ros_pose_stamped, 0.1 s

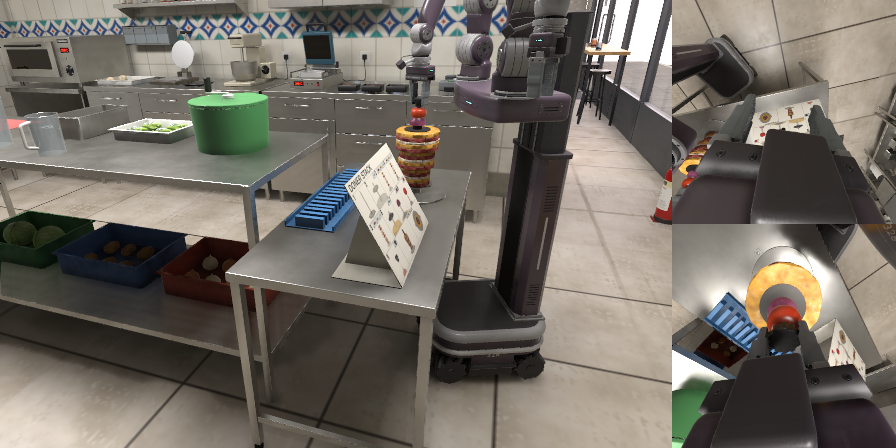R 269 -113 1056, -1 0 -100, -61 79 1, 40. L 125 478 1167, 2 10 -100, 71 70 8, 77. Base. Camera 651 1520 1328, -4 -91 -41, -100 5 -3
right_pose: {position: {x: 0.2690, y: -0.1127, z: 1.0556}, orientation: {x: 0.325, y: -0.946, z: -0.001, w: 0.005}}
right_gripper: {position: 0.0403}
left_pose: {position: {x: 0.1250, y: 0.4778, z: 1.1669}, orientation: {x: -0.382, y: -0.923, z: -0.049, w: 0.008}}
left_gripper: {position: 0.0773}
base: {forward: 0.0000, left: 0.0000, turn_left: 0.000}

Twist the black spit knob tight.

right_pose: {position: {x: 0.2702, y: -0.1124, z: 1.0554}, orientation: {x: 0.304, y: -0.953, z: -0.001, w: 0.004}}
right_gripper: {position: 0.0367}
left_pose: {position: {x: 0.1254, y: 0.4779, z: 1.1668}, orientation: {x: -0.382, y: -0.923, z: -0.048, w: 0.008}}
